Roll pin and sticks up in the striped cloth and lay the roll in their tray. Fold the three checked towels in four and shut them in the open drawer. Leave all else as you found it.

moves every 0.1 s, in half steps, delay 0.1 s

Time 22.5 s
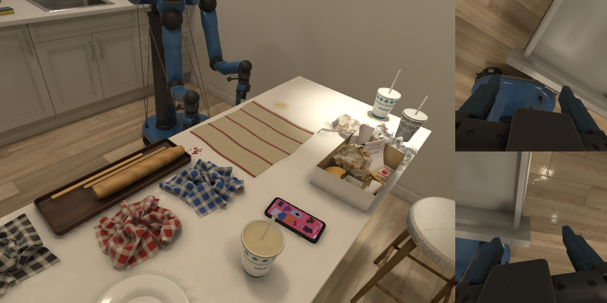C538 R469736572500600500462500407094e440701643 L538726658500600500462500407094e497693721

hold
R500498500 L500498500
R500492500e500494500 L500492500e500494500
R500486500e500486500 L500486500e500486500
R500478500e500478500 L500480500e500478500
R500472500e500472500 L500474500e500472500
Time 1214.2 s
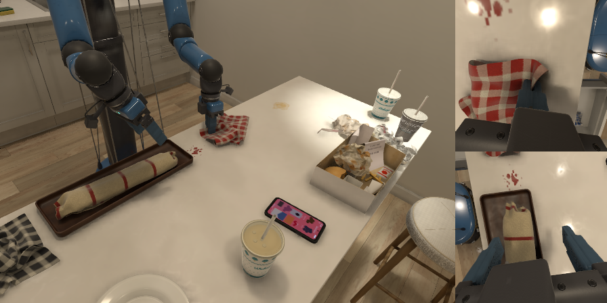C538 R457623416544588519571479432094e393595471 L497659476506599491446511584003e460599554

hold
L500506500
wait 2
L502494500500502500500
L502484500500504500500
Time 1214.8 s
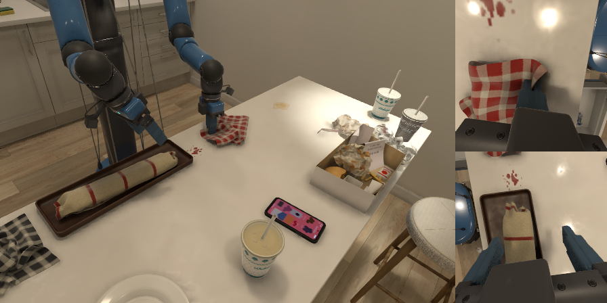C538 R457623416544588519571479432094e393595471 L497659476505599491446510584003e460599553

L504472500500506500500
L506460500500506500500
L506454502500506500500
L508454502498508498500
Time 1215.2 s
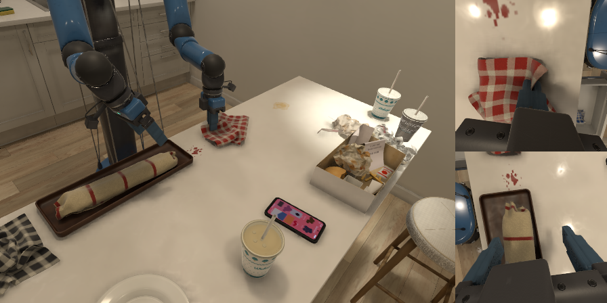C538 R457624416544588519571479432094e393595471 L498652476505599491450511586003e461599553

L510456499496512498500
L512458499494514496500
L516458499492518496500
L518460501490520497500
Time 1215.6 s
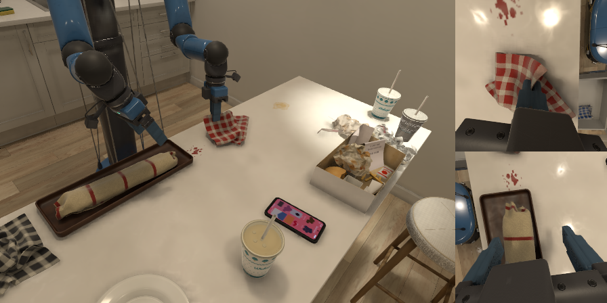C538 R457623416544588519571479432094e393595471 L501643476506599486458515590003e462599554

L520460503490518497500
L520462505490518497500
L518468503492516496500
L514478503494510496500
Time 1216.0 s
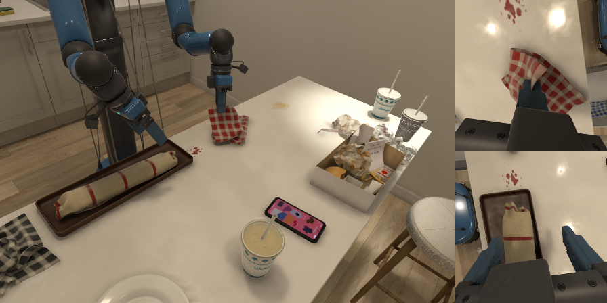C538 R457623416544588519571479432094e393595471 L505634476506597478472523593003e464600556

hold
L502498500500502500500
L500500500
hold
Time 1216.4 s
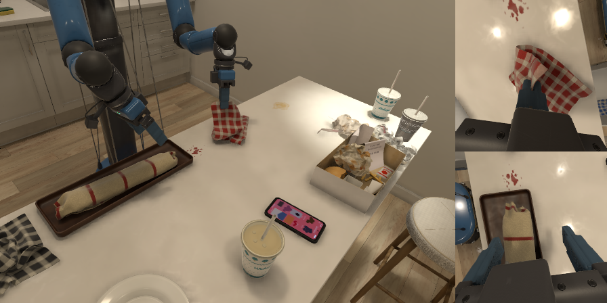C538 R457624416544588519571479432094e393595471 L507632476506597476476525594003e464600556

hold
L504488498498504498500
L510478495496508498500
L514466491492512498500
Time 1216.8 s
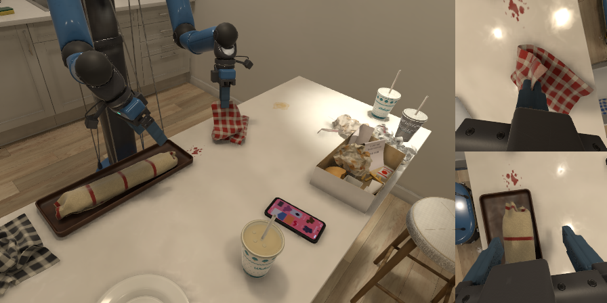C538 R457624416544588519571479432094e393595471 L508630476506596474478527594003e465599556

L517460489490514499500
L517456489490516499500
L516458491492516498500
L512460491492514498500
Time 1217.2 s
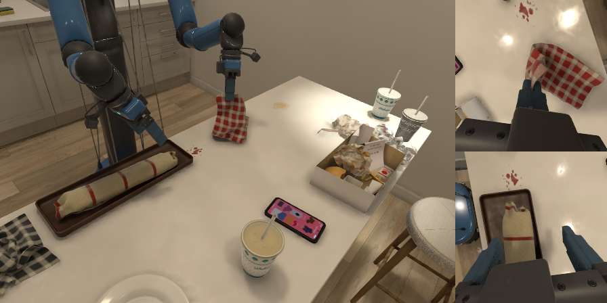C538 R457624416544588519571479432094e393595471 L511621474504594467490533594003e468597554

L512460491490512499500
L510460491490510501500
L508462492490510501500
L508464494490508499500
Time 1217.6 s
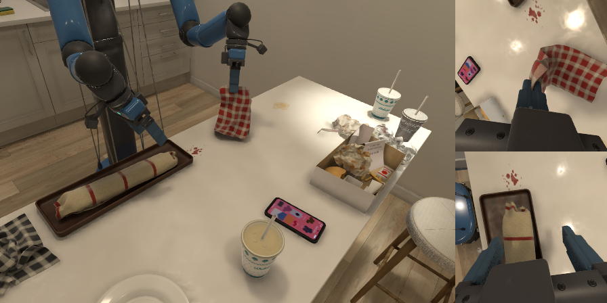C538 R457624416544588519571479432094e393595471 L513612471501592460497540592003e471595553

L506466496490508499500
L504472496492508500500
L502482496494506500500
L502490498496502500500
